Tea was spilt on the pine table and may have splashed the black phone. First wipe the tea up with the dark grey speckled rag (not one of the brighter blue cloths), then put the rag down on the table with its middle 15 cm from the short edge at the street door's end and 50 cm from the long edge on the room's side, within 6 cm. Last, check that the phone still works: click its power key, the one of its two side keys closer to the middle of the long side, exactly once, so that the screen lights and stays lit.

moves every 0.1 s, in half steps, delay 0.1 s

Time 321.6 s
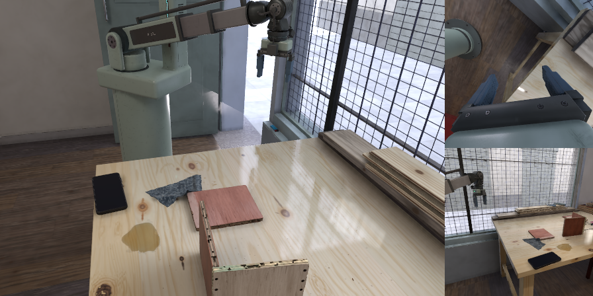C530 R548591538500600500587500451094e528540552

hold
R492504491500496500500
R481508476500492500495
R463512454500486500500
R448518434500480500496
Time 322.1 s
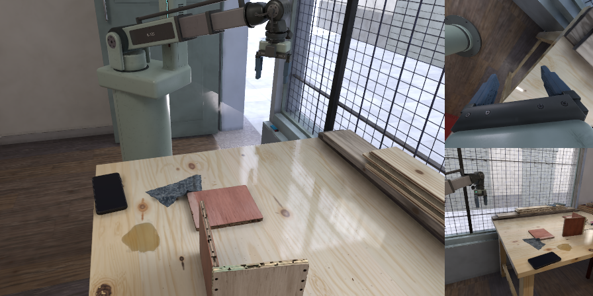C530 R546592535500600500589500455089e527541550

R437522420500476500500
R432522416500474500497
R430522414500474500500
R432524413499474502496
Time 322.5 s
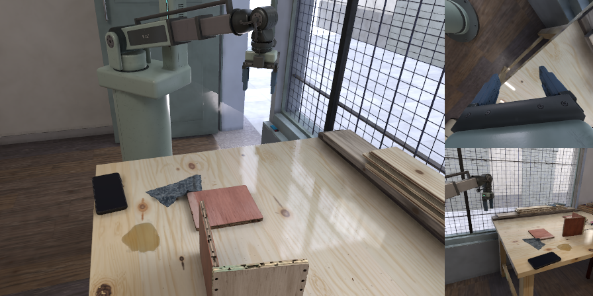C530 R532597517500600500596500472082e516544536

R432524413499474502500
R430524412500474500496
R432522416500474500500
R430524412499474502497
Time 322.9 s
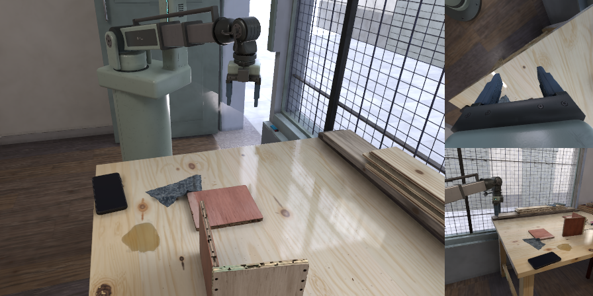C530 R517602499500600501600500491074e503549519

R433524414497474500500
R430524412498474499496
R430522414500474500500
R430524412499472502496
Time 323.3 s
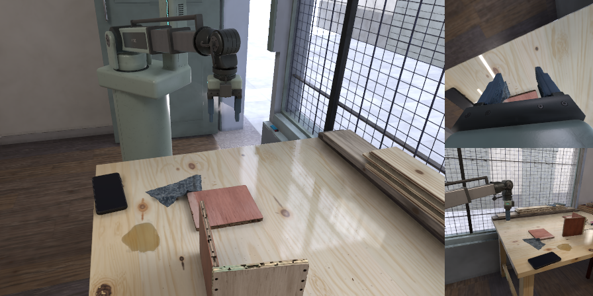C530 R503607480501600500599499510067e491553503

R433524414499472502500
R432522416499474502497
R432522416500474500500
R430524412500474500496
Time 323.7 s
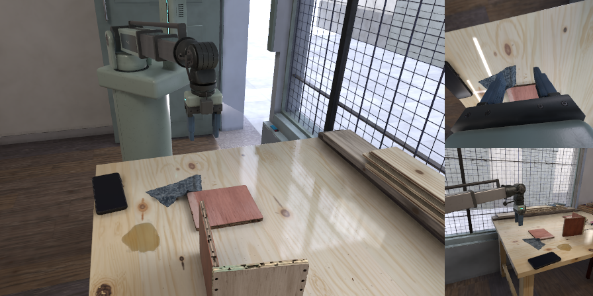C530 R488612461500600500595500530060e479557486

R435530418500474500500
R443538430499474502500
R458546447499476502500
R479550472499482502500
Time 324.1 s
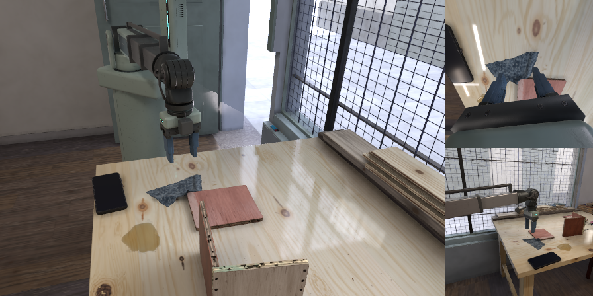C530 R475619445500600500588500548056e467563469

R493540489500488500500
R498518499500494500497
R500504500500500500497
R500500500500500500497
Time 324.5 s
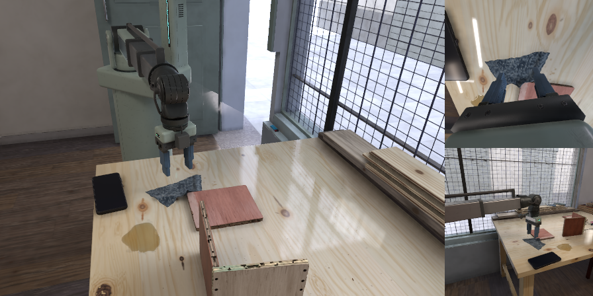C530 R473626442500600500584500555056e465570465

hold
hold
hold
hold
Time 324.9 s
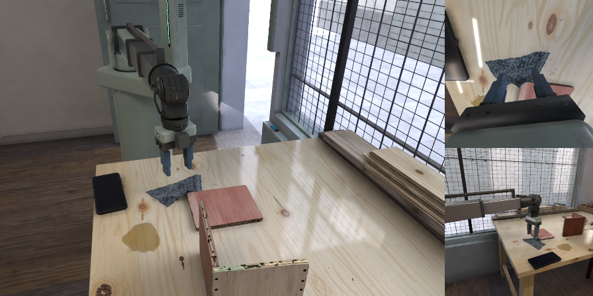C530 R473626442500600500584500555053e465570465

R500504500
R498518499
R497534497
R497544497
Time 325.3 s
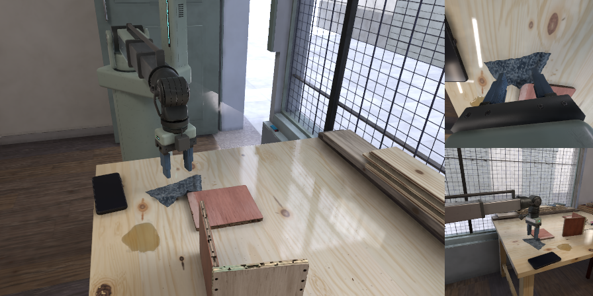C530 R473629442500600500584500555053e464571465

R497546497
R497540497
R498530499
R500526500
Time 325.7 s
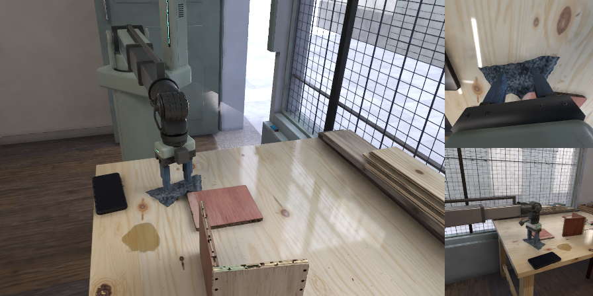C530 R473637442500600500584500555053e464579465

R500524500
R500516500
hold
R500510500
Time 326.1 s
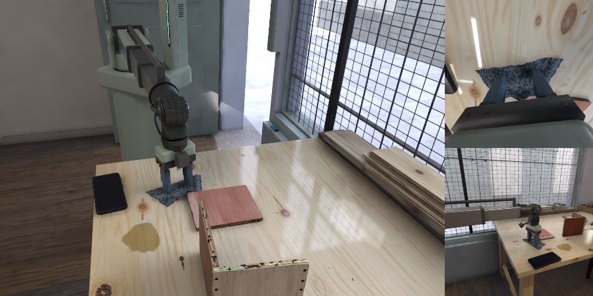C530 R473640442500600500584500555053e464582465

R500506500500500500490
R498506499500500500490
R500506497500500500490
R498506496
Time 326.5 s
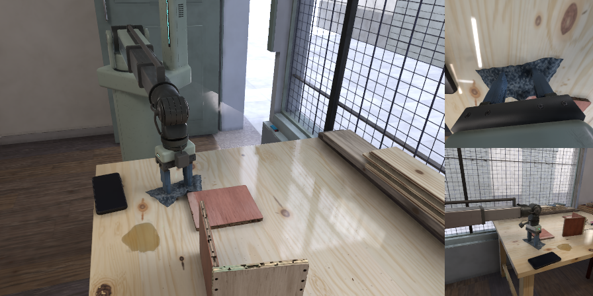C530 R473640442500600500584500555052e464582465

R500504497500500500490
R498504499500500500490
R498504496500500500490
R498506496500500500490
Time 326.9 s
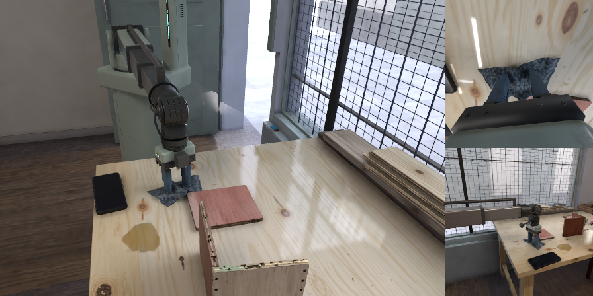C530 R472640441500600500584500555041e464582465

R498506496500500500490
R498504496500500500490
R498504499500500500490
R498504499500500500490
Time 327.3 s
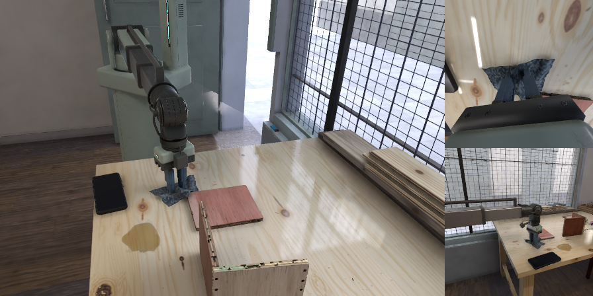C530 R472640440500600500584500555019e463582464

R500504500500500500491
R500504500500500500493
hold
hold
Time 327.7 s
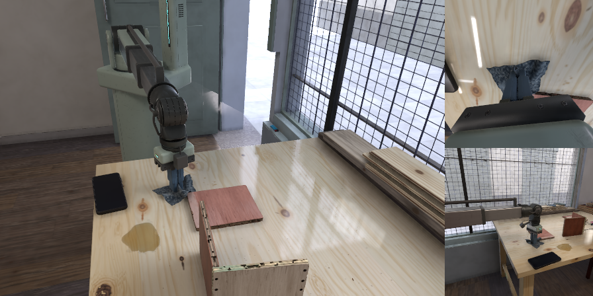C530 R472640440500600500584500555006e463582464

R493504486
R486504470
R478504448
R472504436
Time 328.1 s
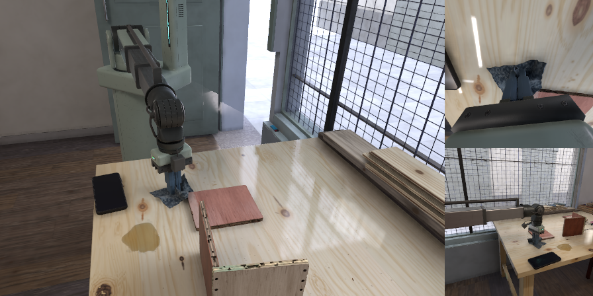C530 R470640436500600500584500555006e462582461

R469502428
R467504426
R468504425
R470504426
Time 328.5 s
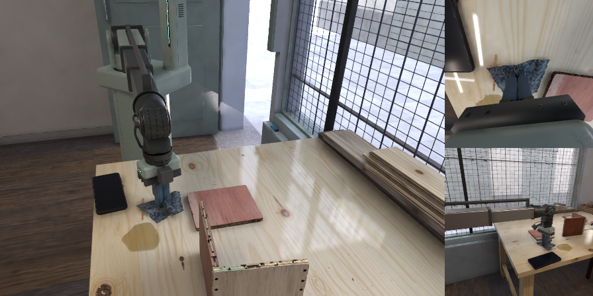C530 R464640422500600500584500555006e457582447

R472504436
R479504449
R483504458
R483504460
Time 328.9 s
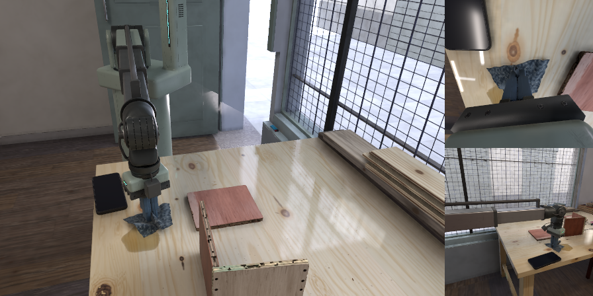C530 R459640410500600500584500555006e453582435

R482504462
R485504465
R486504463
R486504463
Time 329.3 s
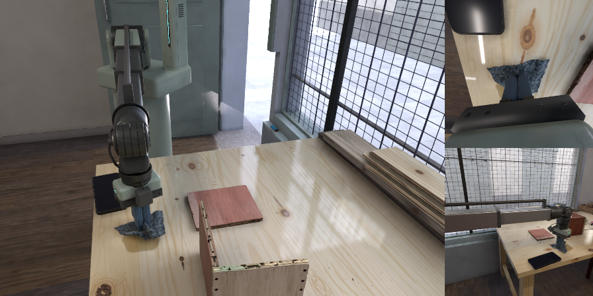C530 R456640402500600500584500555006e450582427

R485504462
R484504463
R484504463
R485504462
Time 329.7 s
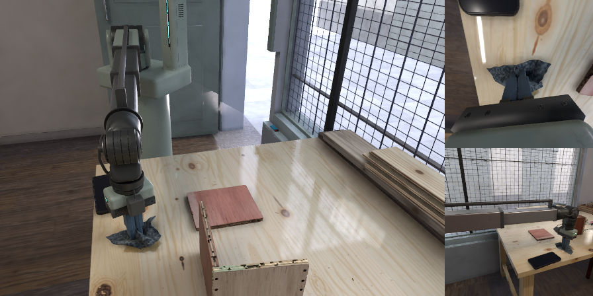C530 R453640395500600500584500555006e448582420

R493504461
R505504463
R518504468
R529504477
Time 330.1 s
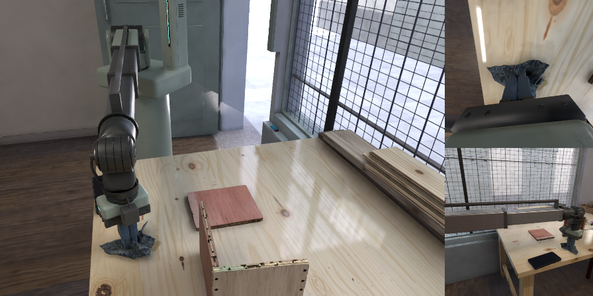C530 R452640387500600500584500555006e447582412

R535504492
R536504506
R528504520500500500490
R517504532
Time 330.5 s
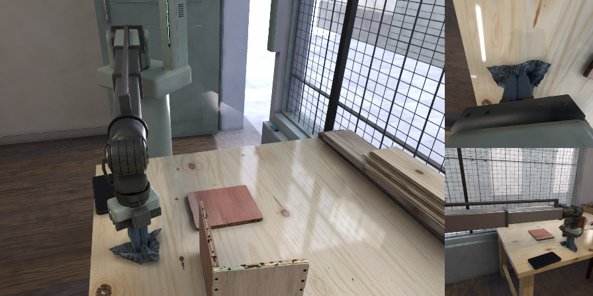C530 R459640386500600500584500555006e452582410

R502504538
R490504538
R477504531
R469504521
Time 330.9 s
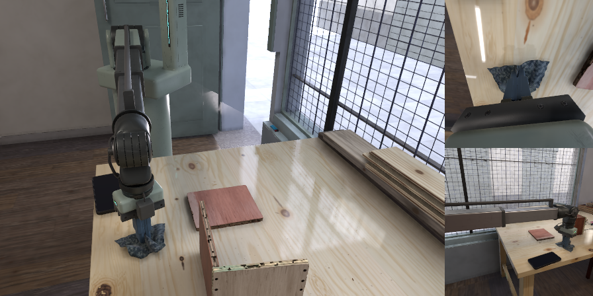C530 R458640393500600499584500555003e453582417

R464504509
R463504495
R467504483
R476504473
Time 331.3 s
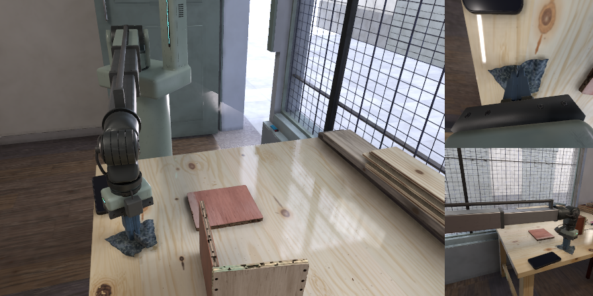C530 R452640394500600500584500555003e447582419

R487504466
R498504462
R509504461
R519504464
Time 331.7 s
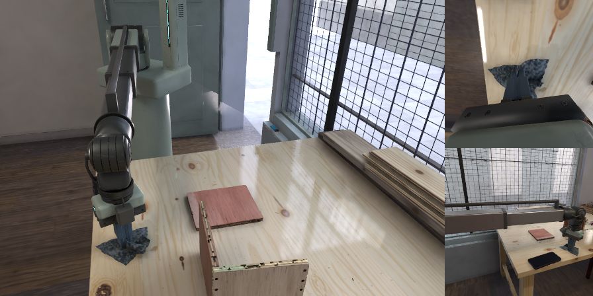C530 R450640387500600500584500555003e445582413

R527504473
R535504482
R539504493
R539504503
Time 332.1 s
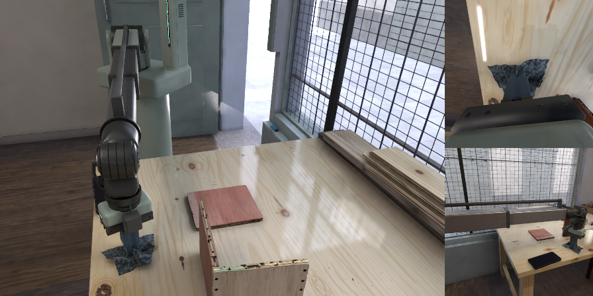C530 R455640383499600500584500555003e449582407

R535504514
R529504524
R522504533
R512504539
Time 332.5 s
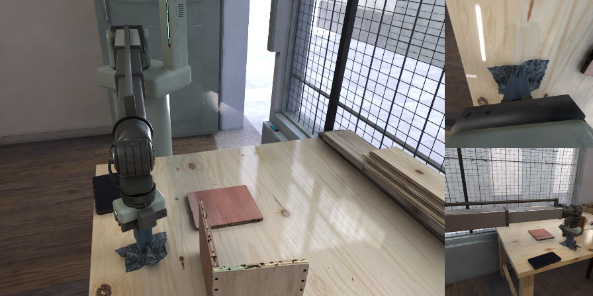C530 R461640386500600500584501555003e455582409

R500504538
R490504538
R482504534
R475504531
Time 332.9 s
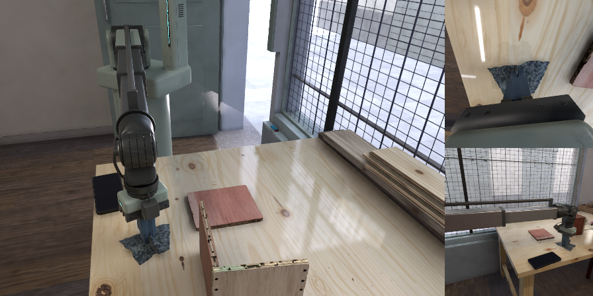C530 R461640393500600499584500555003e455582417

R467504522
R463504514
R462504502
R461504491
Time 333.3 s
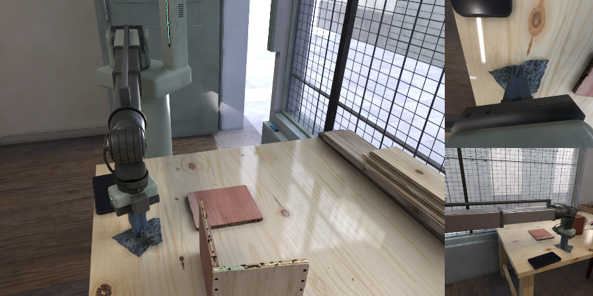C530 R455640397500600500584500555003e450582421

R468504479
R476504473
R485504467
R492504462
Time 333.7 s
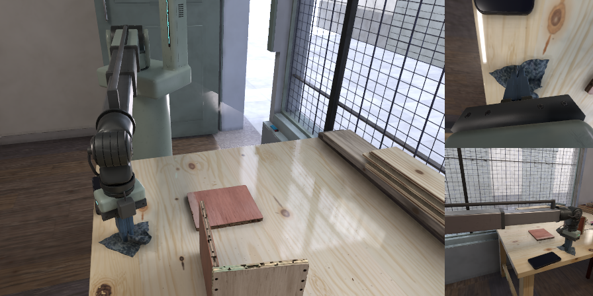C530 R449640393500600500584500555003e444582418

R503504458
R513504462
R523504469
R529504474
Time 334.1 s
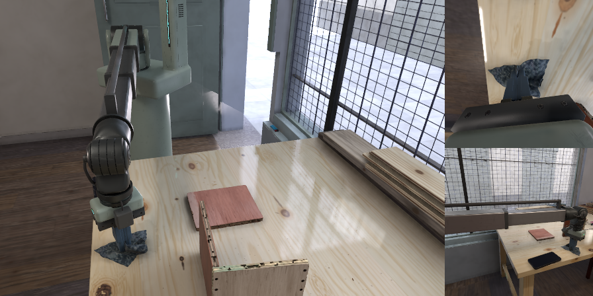C530 R449640386500600500584500555003e445582410

R534504481
R537504489
R540504502
R538504513
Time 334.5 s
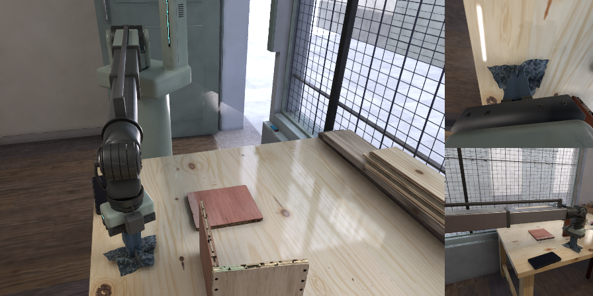C530 R457640382499600500584501555003e450582406

R532504524
R527504533
R524504543
R522504549
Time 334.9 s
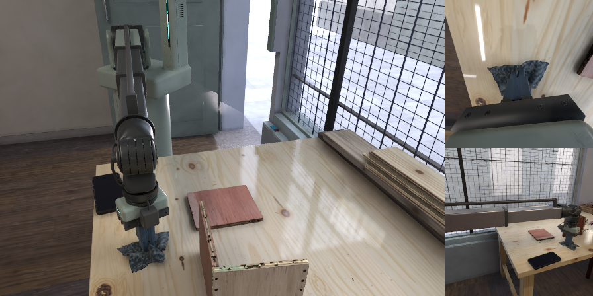C530 R462640386500600499584501555003e456582411

R522504552
R521504553
R521504553
R521504553
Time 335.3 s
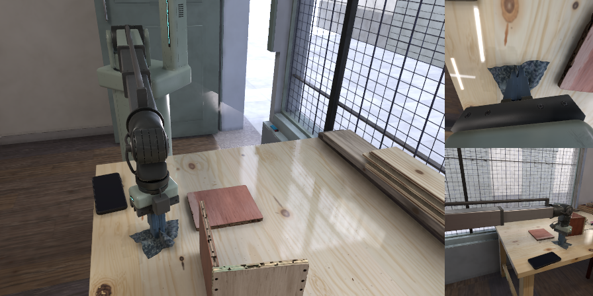C530 R467640398500600499584501555003e460582421

R521504553
R521504553
R519504546
R517504542
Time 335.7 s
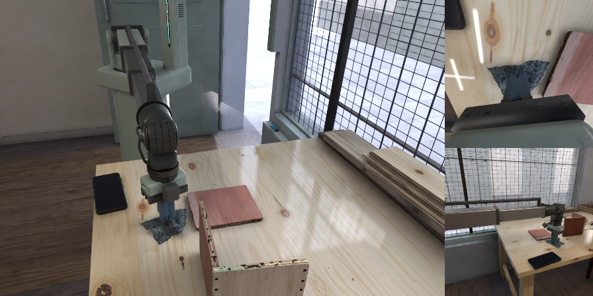C530 R471640408500600499584501555003e463582431

R511504530
hold
R503504505
hold
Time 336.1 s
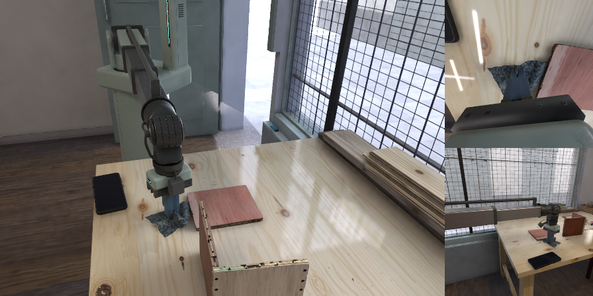C530 R472640412500600499584501555003e465582437

hold
R500504516
R495504535
R489504558
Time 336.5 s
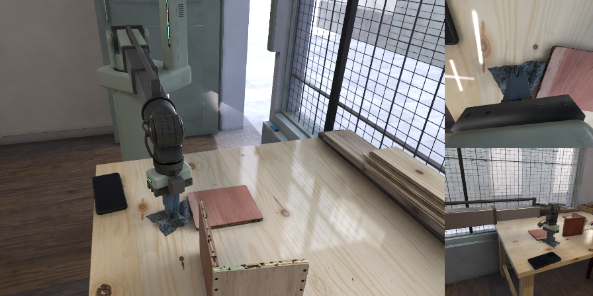C530 R472640414500600499584500555003e465582437

R485504575
R491504586
R501504587
R521504582
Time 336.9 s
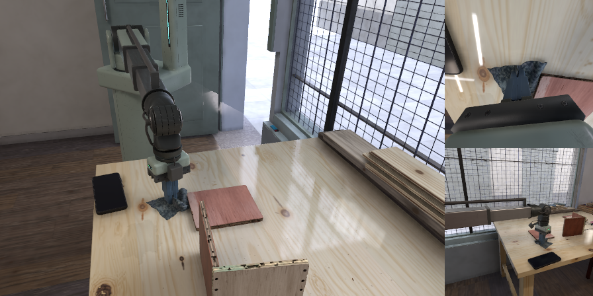C530 R470640429500600499584500555003e462582451

R539504576
R556504561
R568504553
R568504540
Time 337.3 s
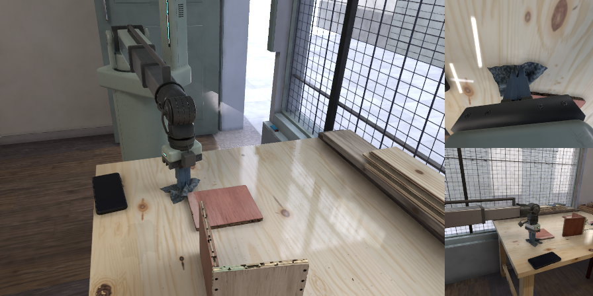C530 R478640443499600499584501555003e468582466

R560504531501500498500
R551502523
R545504521
R543504517
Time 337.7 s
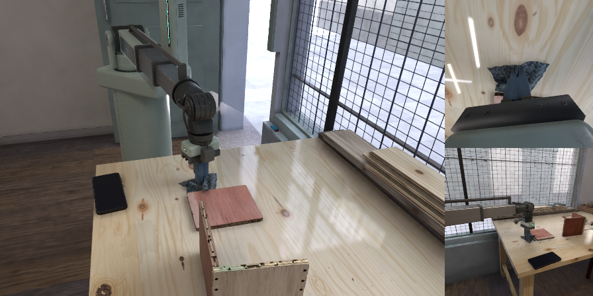C530 R490640449500600500584500555003e478582472

R540504512
R535502498
R529502480
R508504471
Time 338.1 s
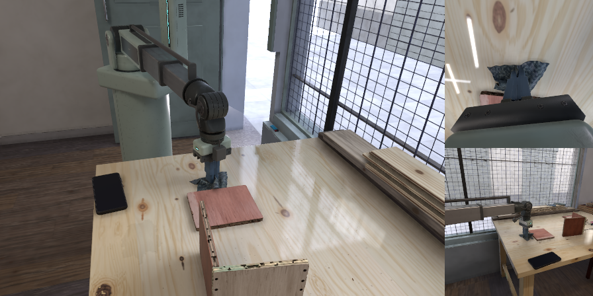C530 R497640450500600500584500555003e485582473

R486504473
R472504490
R471502510
R485502524
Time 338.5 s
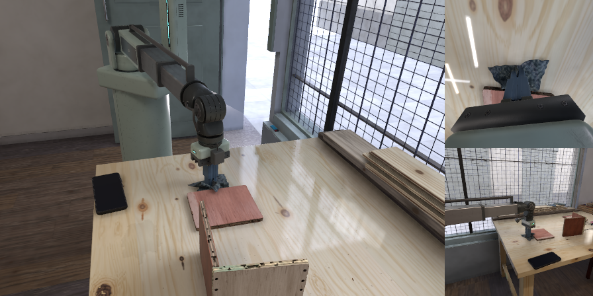C530 R495640447501600500584500554003e484582469

R506504531
R523504519
R531502500
R522504479
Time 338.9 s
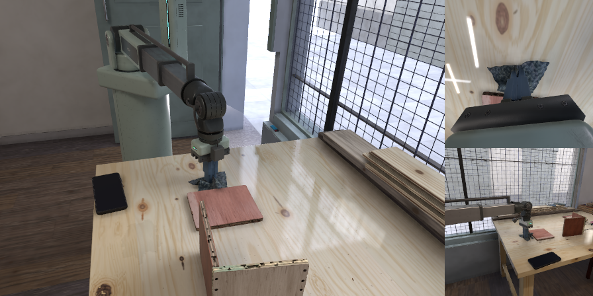C530 R496640451500600500584500554003e484582473

R501504470
R483502476
R469504493
R476502514
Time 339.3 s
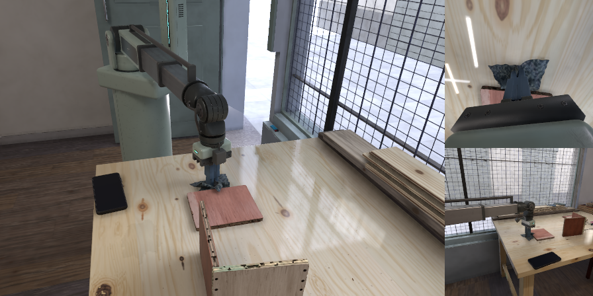C530 R496640446500600500584500554003e485582469

R489502530
R513504534
R533502532
R542502527
